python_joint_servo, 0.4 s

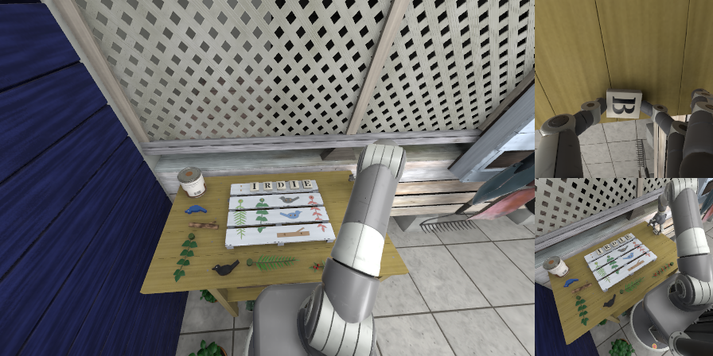R joints 28 59 -14 67 -4 66 -51, 626 -404 30, 0 0 -100, 99 -17 0, 53, tips 0 -40 176, 30 113 166, 0 36 178, -30 115 165. Torso joints 901. Base. Camera 21 152 810, 70 -4 -71, -6 -100 0
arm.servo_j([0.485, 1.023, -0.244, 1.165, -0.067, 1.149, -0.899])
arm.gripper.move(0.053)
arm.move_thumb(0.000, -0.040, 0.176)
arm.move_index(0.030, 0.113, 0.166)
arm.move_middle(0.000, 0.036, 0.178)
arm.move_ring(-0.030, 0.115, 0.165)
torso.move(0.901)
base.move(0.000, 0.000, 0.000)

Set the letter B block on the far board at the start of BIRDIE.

arm.servo_j([0.481, 0.984, -0.251, 1.162, -0.091, 1.202, -0.912])
arm.gripper.move(0.038)
arm.move_thumb(0.000, -0.029, 0.174)
arm.move_index(0.030, 0.105, 0.171)
arm.move_middle(0.000, 0.021, 0.175)
arm.move_ring(-0.030, 0.103, 0.173)
